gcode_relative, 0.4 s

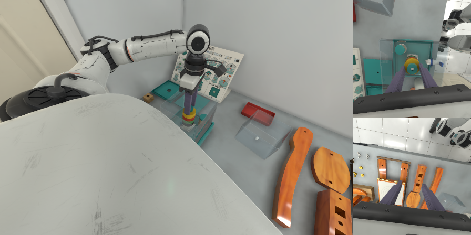R 470 -298 259, 20 6 -98, -28 96 0, 67. L 388 347 186, -1 0 -100, -88 -47 1, 47. Base. Head 54 49. Camera 115 63 567, 38 53 -75, 81 -58 0

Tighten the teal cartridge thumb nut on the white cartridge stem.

T2 G91 G1 X0.0 Y0.0 Z0.4 A0.0 B0.0 C2.2 S33.5
